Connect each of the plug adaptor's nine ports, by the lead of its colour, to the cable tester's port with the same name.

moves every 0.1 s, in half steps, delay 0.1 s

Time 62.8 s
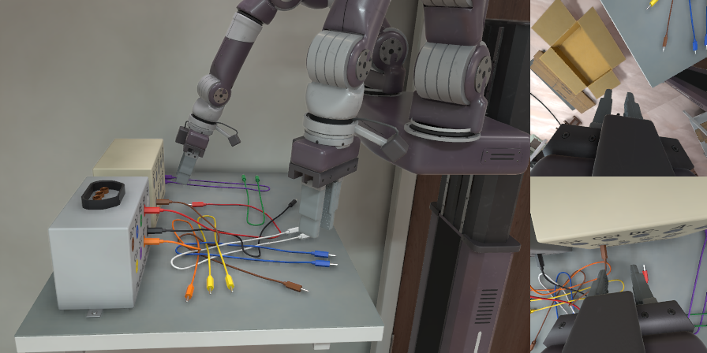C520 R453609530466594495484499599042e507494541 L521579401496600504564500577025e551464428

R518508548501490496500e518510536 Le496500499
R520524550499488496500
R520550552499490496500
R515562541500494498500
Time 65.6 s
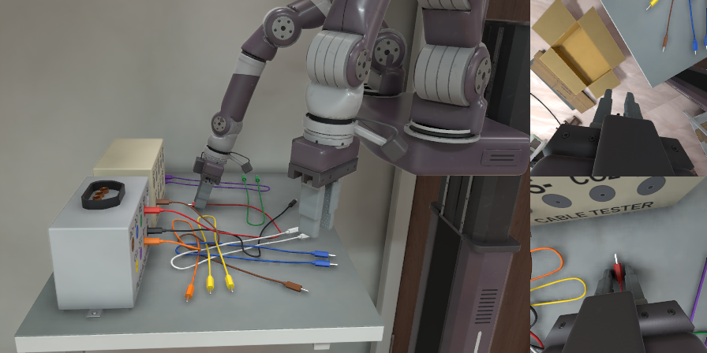C520 R461634545469595495485500599025e511518550 L521579401496600504564500577025e551464428

hold
hold
hold
hold
hold
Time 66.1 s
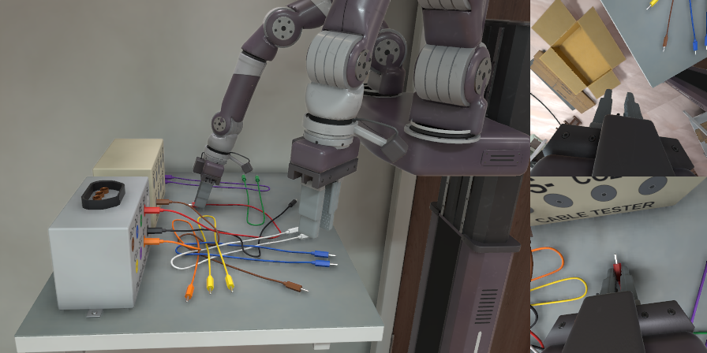C520 R461634545469595495485500599012e511518550 L521579401496600504564500577025e551464428

R502490500
R500474498
R501456496
R503442494500500498500
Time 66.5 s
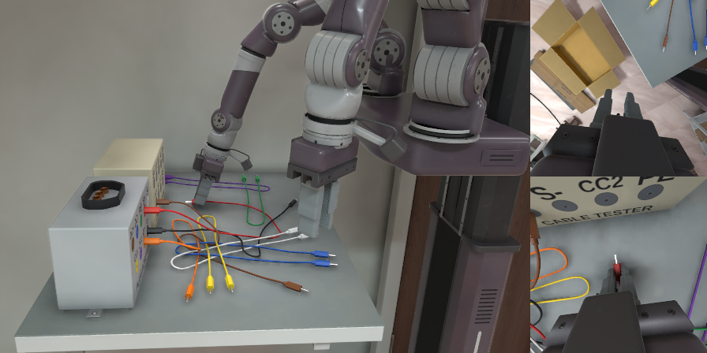C520 R460629545469595495485500599012e511513550 L520579401496600504564500577025e551464428

R502428488501500494500
R501422482502500490500
R502430476502500488500
R505442472500502488500
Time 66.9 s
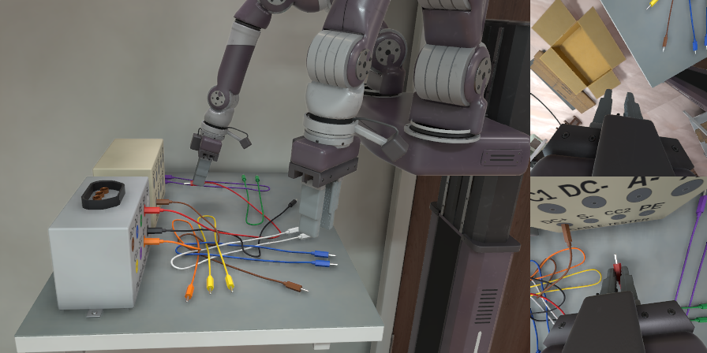C520 R460614540474597496485500599012e504495546 L521579401496600504564500577025e551464428

R503448470502504488500
R500448453504504490500
R495452432501506492500
R485468418500506500500
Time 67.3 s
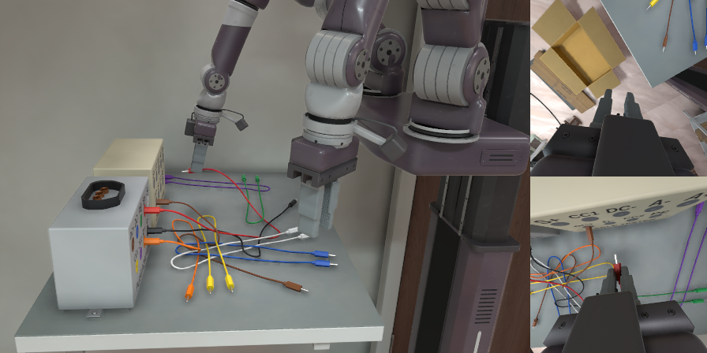C520 R460603530481598498488500599012e507487539 L521579401496600504564500577025e551464428

R474490416498504512500
R469508430497502518500
R470518450497502518500
R474522471496500513500
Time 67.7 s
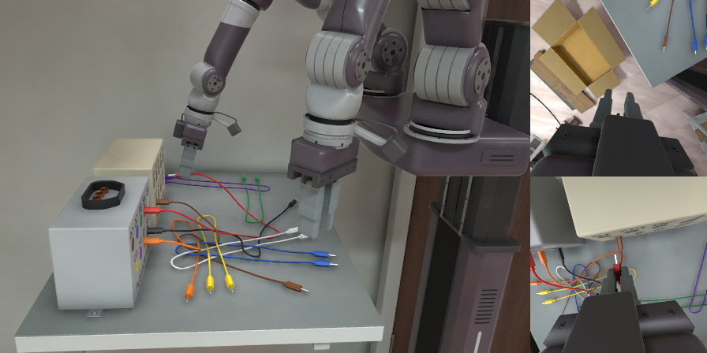C520 R454604515472596498491499600012e507491530 L520579401496600504564500577025e551464428

R482518489497500508500
R490510498
R498504502500500502500
hold
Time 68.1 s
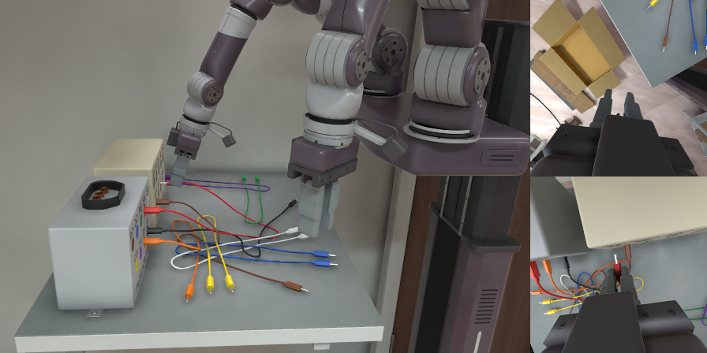C520 R451606513469595497491500600012e506494529 L520579401496600504564500577025e551464428

hold
hold
R495498503
R489498504
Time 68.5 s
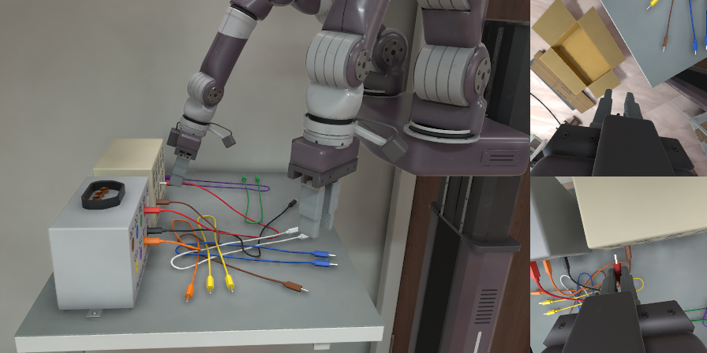C520 R450606513469595497490500600012e506495529 L521579401496600504564500577025e551464428

R488498502
R489498502
R491498503
R494498501
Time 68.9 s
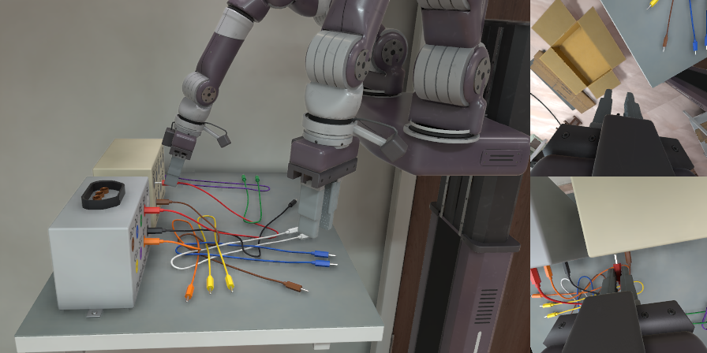C520 R448606513469595497490500600012e505496529 L520579401496600504564500577025e551464428

R494500501
R492500501
R492500501
R490498500
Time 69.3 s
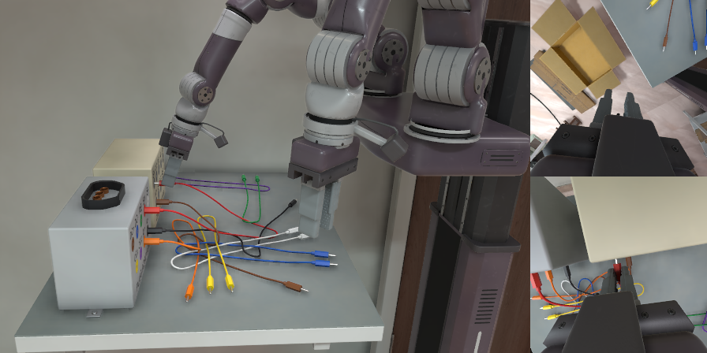C520 R446607513469595497490500600012e504497529 L521579401496600504564500577025e551464428

hold
R498500502
hold
hold
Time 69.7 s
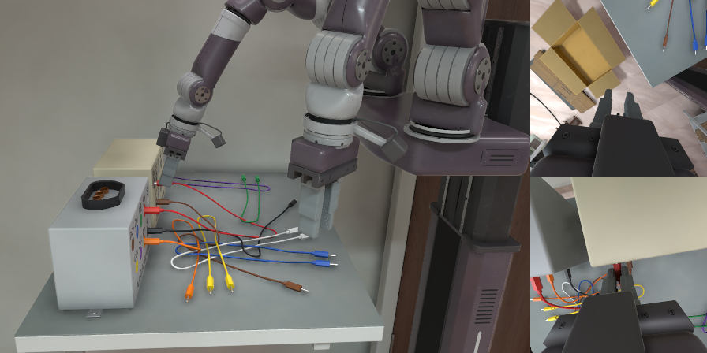C520 R445607513469595497491500600012e504498529 L521579401496600504564500577025e551464428

R495498503
R489496502500498502500
R486496502
R482496501499500504500
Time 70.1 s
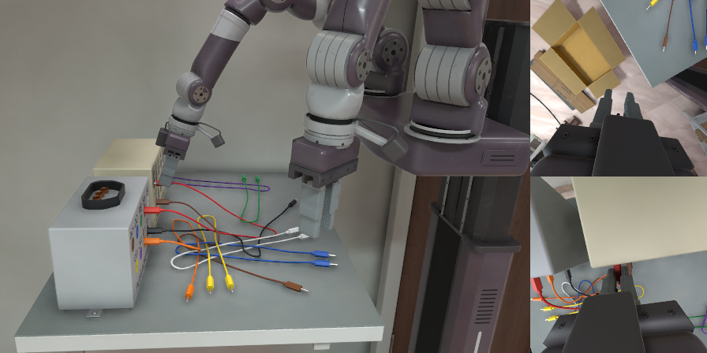C520 R444607513469595497489500599012e504498529 L521579401496600504564500577025e551464428

R478494500
R480494501
R474494500499500506500
R468494499499500508500
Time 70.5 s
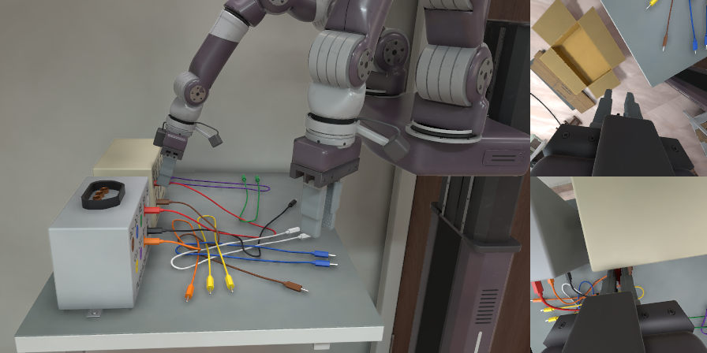C520 R444607512470595497490500599012e503499529 L521579401496600504564500577025e551464428

hold
hold
hold
R484496501499500504500
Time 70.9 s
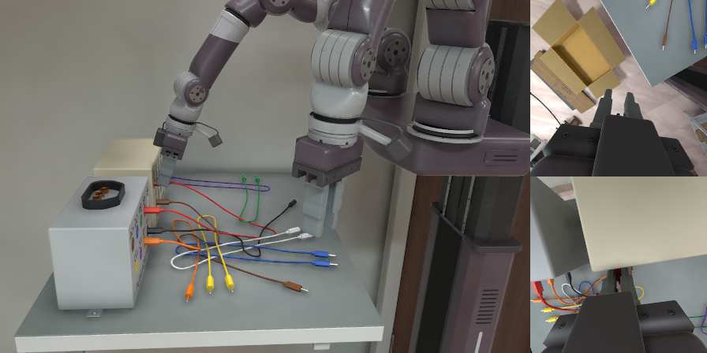C520 R444607512470595497490500599012e503500529 L522579401496600504564500577025e551464428

R498498502500498500510
R502498502500498500508
hold
hold
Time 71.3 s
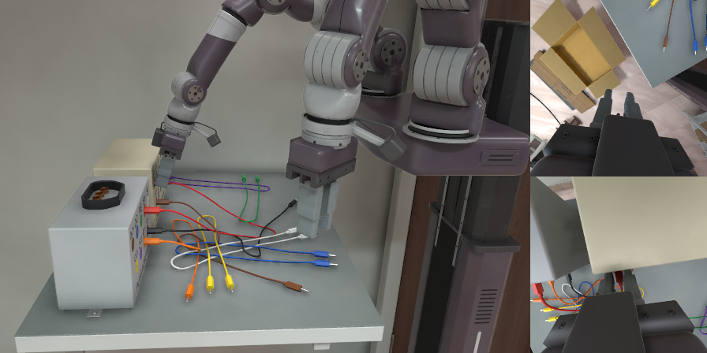C520 R443607512471596497489500599020e503499529 L520579401496600504564499577025e551464428

hold
hold
R504498503
R508490503
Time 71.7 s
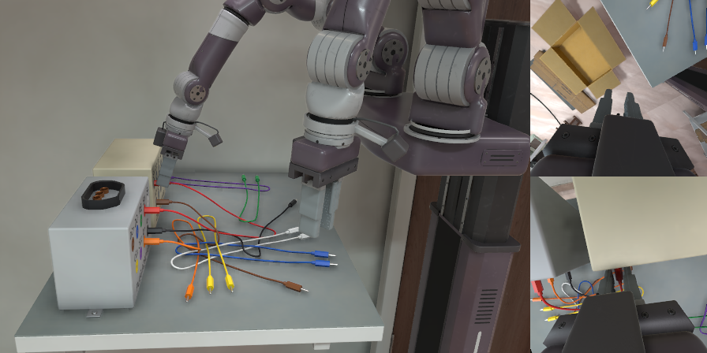C520 R444606512470595497489499599020e503498529 L521579401496600504564500577025e551464428

R513476504
R523460510
R531448519
R534436536500502500500
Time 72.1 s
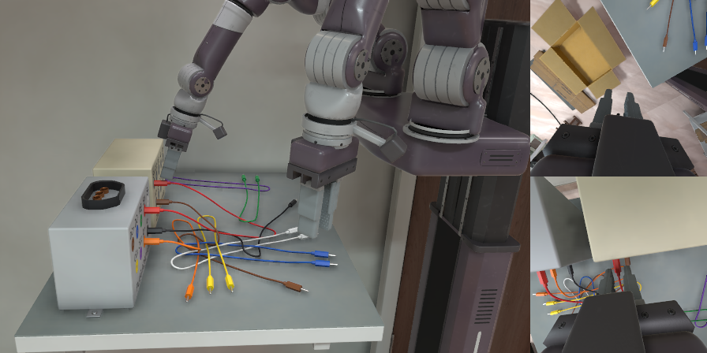C520 R447601514470595497489499599020e506493530 L520579401496600504564500577025e551464428

R533430554
R525436577500506500500
R514450598500510502505
R500470609500512502500
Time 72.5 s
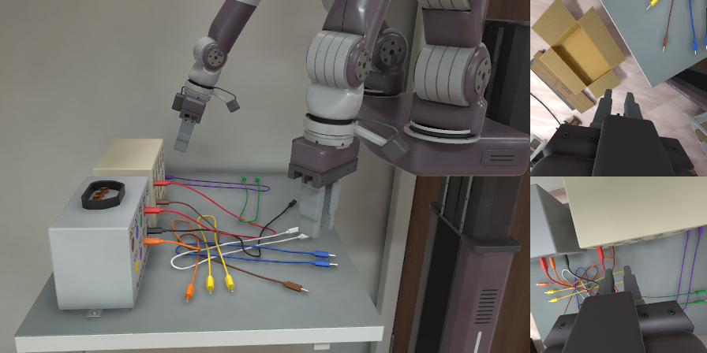C520 R453587526469595498492500600020e513480537 L521579401496600504564500577025e551464428

R489486614500512502500
R481502612500514502500
R475514611502514502500
R470528606501514504500
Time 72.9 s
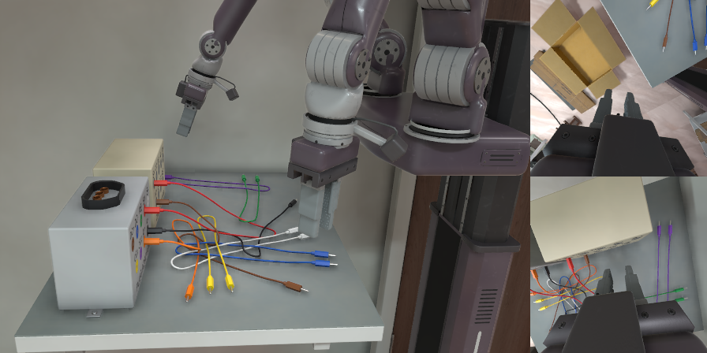C520 R449586552467594501502500600025e512478553 L521579401496600504564500577025e551464428

R465540602501512504500
R464550595502510502500
R460560591502510502500
R460570580502508502500
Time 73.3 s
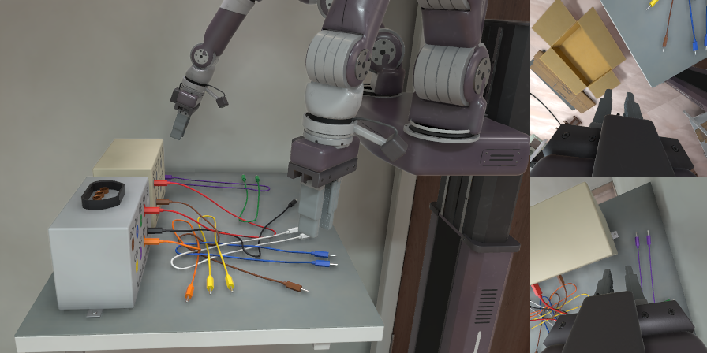C520 R440596572465594503510500599025e505489564 L521579401496600504564500577025e551464428

R458578568502506502500
R460584554
R465584541
R471576526
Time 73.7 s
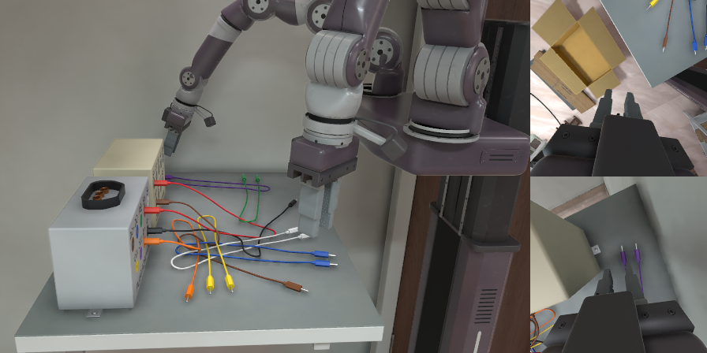C520 R431614584465594505513500599025e498509571 L520579401496600504564500577025e551464428

R478564512500500502500
R483548505
R489532502
R496516501
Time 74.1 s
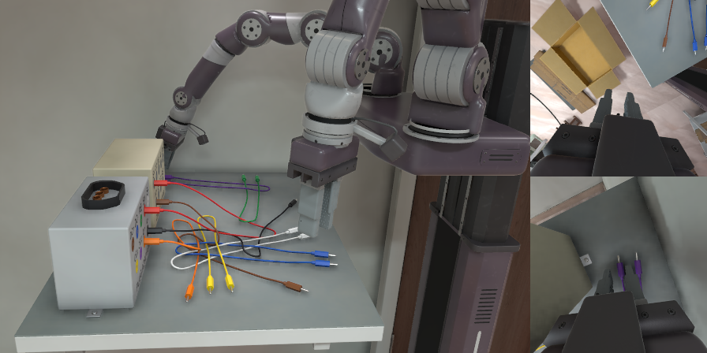C520 R427625586465594504513500599025e496522572 L520579401496600504564500577025e551464428

hold
hold
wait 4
R502498498
hold
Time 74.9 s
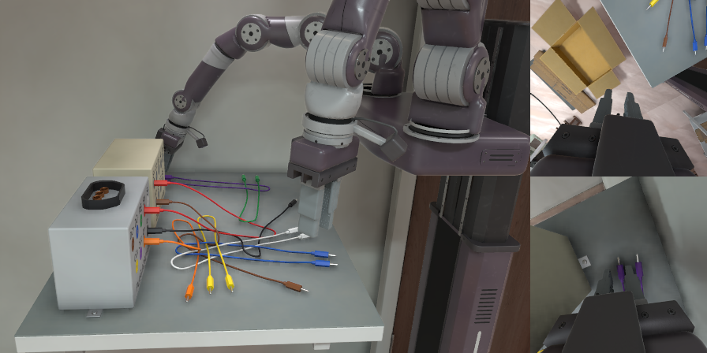C520 R427626586465593504513500599025e495523572 L520579401496600504564500577025e551464428

hold
hold
R506500501
R508500501
R510504502
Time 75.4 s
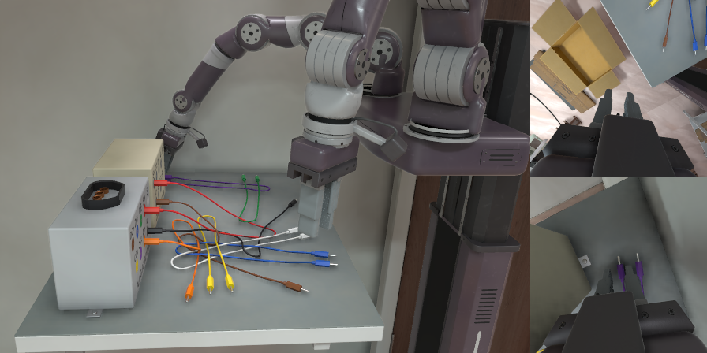C520 R427626585465593504513500599025e495522572 L520579401496600504564500577025e551464428

R510512502
R508518501
R506522501
R504520501
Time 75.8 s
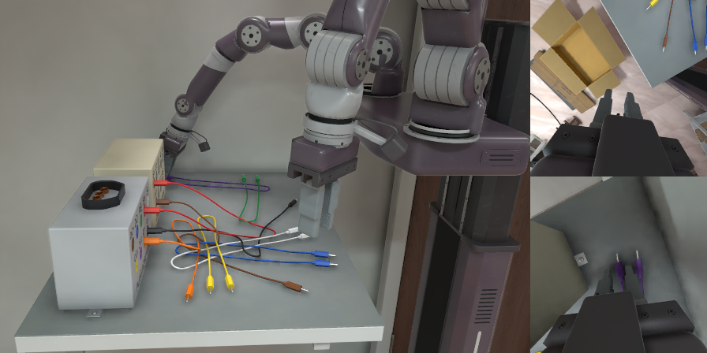C520 R429630586465593504513500599025e495525572 L521579401496600504564500577025e551464428

R502518500
R502512500
R502508500
R502506500
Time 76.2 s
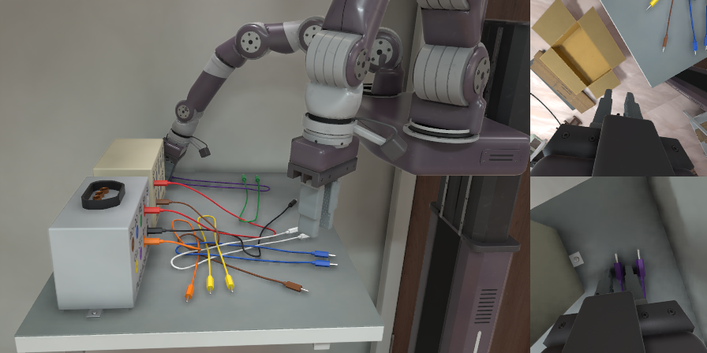C520 R429633586465593504513500599025e495528572 L520579401496600504564500577025e551464428

R502504500
hold
hold
R502504500500502500475
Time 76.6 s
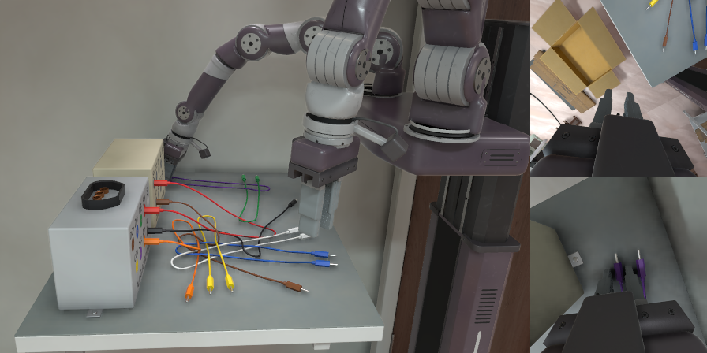C520 R429634586464593504513500599025e495529572 L521579401496600504564500577025e551464428

hold
hold
L502498502
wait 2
R506490501
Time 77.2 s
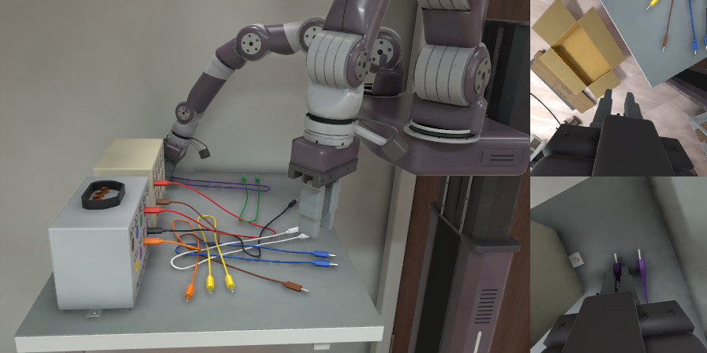C520 R429634585464593505513500599012e495529572 L521579401496600504564500577025e551464428

R510474500
R512454500
R519442497
R525430494
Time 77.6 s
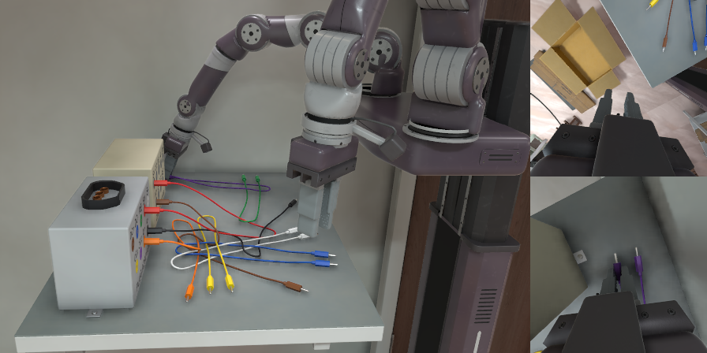C520 R431626585464593505513500599012e496519572 L520579401496600504564500577025e551464428

R530420491
R537416486500498500500
R540414480500496500500
R545416473498494498500
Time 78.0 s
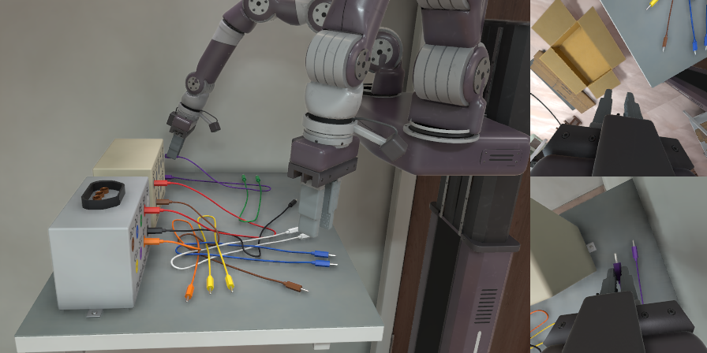C520 R437611583463593505513500599012e500505571 L521579401496600504564500577025e551464428

R549422464498492498500
R553432452498490498500
R556442443500488498500
R558458433500484498500
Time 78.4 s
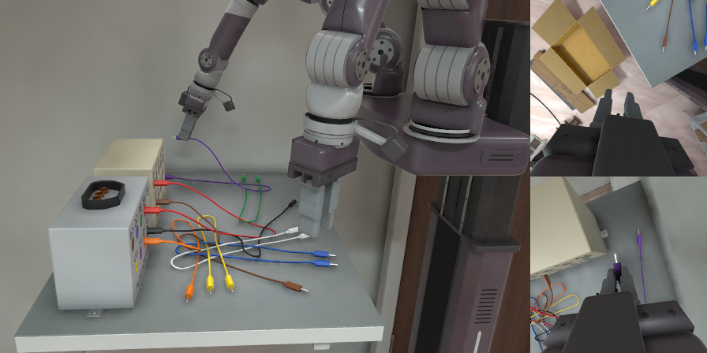C520 R449593573464593503506499600012e510483565 L521579401496600504564500577025e551464428

R556478422498482500500
R545506416498482500500
R530528416498484500500
R511550425498488498500
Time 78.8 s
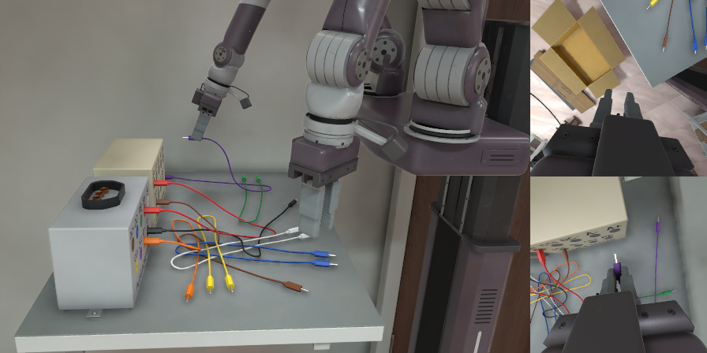C520 R458594556464593498493499600012e516481556 L521579401496600504564500577025e551464428

R495564436
R478572452
R467570466
R465558478
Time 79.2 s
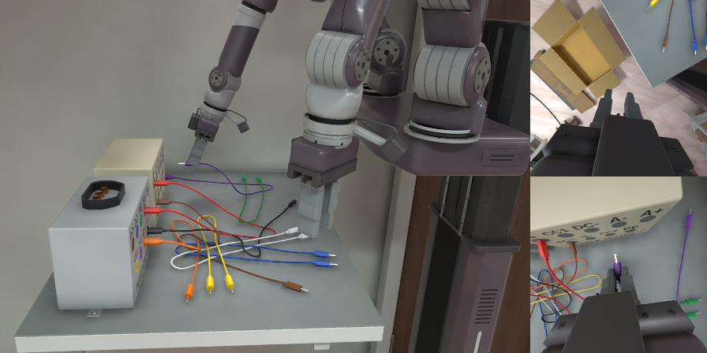C520 R455609545465594497491500600012e508494549 L520579401496600504564500577025e551464428

R468546486
R473532493
R480522499
R490510500500500502500
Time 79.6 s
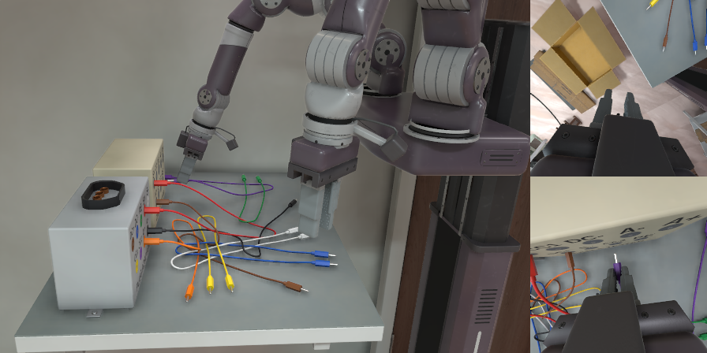C520 R449617543465594497491500600012e502502548 L521579401496600504564500577025e551464428

hold
hold
hold
hold
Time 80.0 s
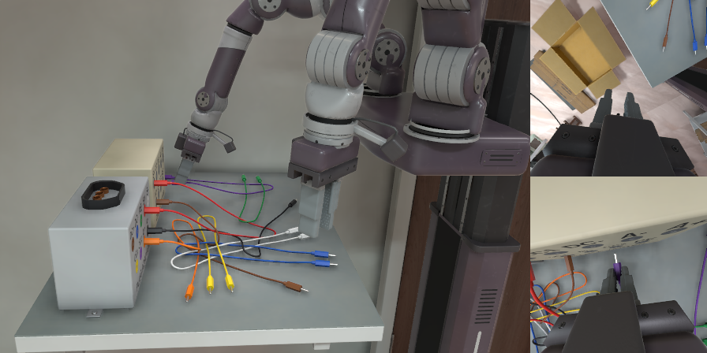C520 R448617543464593497491500600012e502502548 L521579401496600504564500577025e551464428

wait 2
R499510504
R497518504
R493516503
R491508503
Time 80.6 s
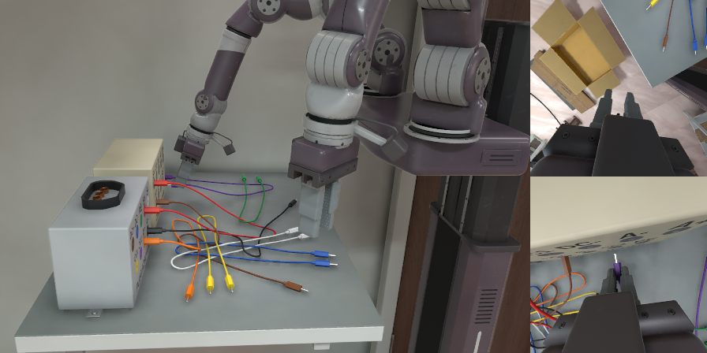C520 R448620543464593497491500600012e501506548 L521579401496600504564500577025e551464428

R491502503
R496500501
R496498499
R496498499
